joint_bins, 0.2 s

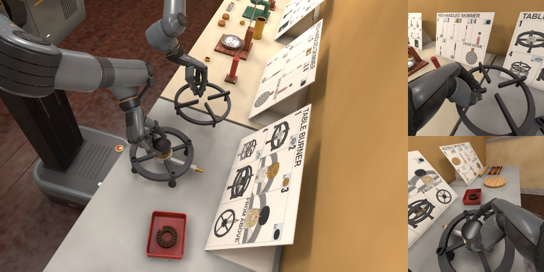R joints 93 55 -112 119 -134 88 20, 504 -200 879, 67 9 -74, 2 -99 -11, 34, tips 16 11 124, 26 78 125, 6 45 63, -14 43 56. L joints 79 54 -84 111 -140 71 -41, 563 35 917, 30 -44 -85, -76 -64 6, 0, tips 17 -38 123, 24 -55 125, 6 -54 125, -14 -43 55. Torso joints 645. Camera 675 -657 1571, -5 61 -79, 96 24 12

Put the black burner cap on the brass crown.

125 126 127 126 126 127 129 49 128 128 128 128 128 128 128 128 128 128 128 128 128 128 128 128 128 128 128 0 128 128 128 128 128 128 128 128 128 128 128 128 128
